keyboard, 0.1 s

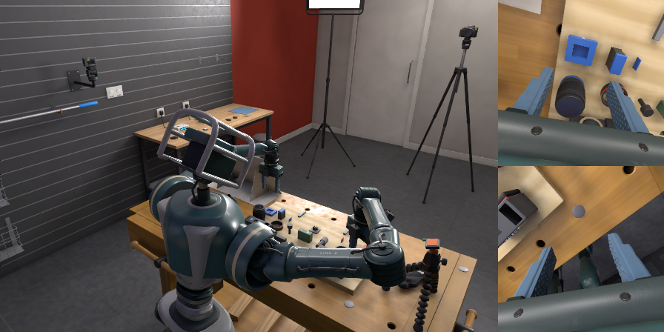R 359 744 967, 0 100 0, 41 0 -91, 64. L 98 800 1553, 0 100 -1, 78 0 -63, 64. Base. Camera 969, 0 40 92, 100 1 0

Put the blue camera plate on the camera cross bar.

L> f21
